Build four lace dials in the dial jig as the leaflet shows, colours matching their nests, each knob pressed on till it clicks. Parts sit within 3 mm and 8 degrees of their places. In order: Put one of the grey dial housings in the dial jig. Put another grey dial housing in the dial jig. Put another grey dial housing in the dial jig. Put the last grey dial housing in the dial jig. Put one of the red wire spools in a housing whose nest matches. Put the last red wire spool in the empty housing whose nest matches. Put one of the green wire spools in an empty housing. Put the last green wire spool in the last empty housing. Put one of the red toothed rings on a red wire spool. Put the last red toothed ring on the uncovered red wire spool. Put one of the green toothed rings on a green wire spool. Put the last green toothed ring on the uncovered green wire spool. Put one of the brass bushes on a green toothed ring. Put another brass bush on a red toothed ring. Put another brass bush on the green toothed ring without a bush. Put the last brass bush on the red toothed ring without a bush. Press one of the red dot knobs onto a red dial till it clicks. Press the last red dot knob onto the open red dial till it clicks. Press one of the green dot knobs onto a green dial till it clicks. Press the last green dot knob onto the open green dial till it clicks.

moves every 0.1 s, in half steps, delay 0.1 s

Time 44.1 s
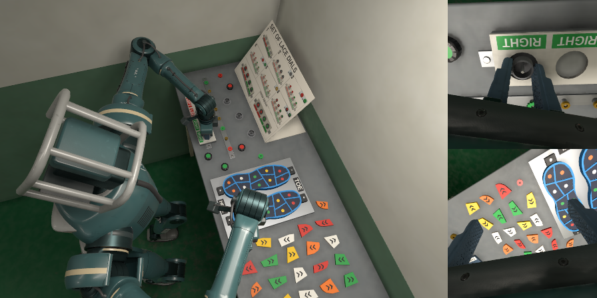C563 R519716298500600500497500600110e489670230 L490785412500600500496500600028e432711456

hold
hold
hold
L500484500
L505468504500500500508
L524456517
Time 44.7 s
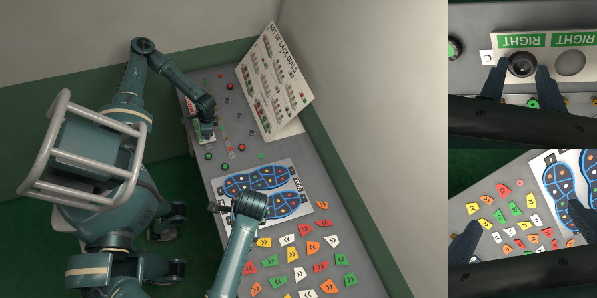C563 R519716298500600500497500600110e489670230 L490782412500600500496500600036e432710456

L546452534
L563466549
L574482559
L582494561
L582504561
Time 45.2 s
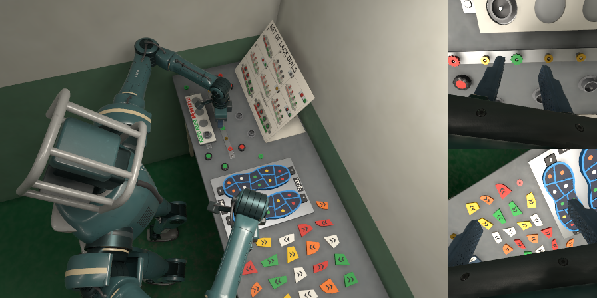C563 R519716298500600500497500600110e489670230 L506774424500600499496501600044e436711456

L578514560502500501500
L571522556
L555522541
L534516527
L515508513
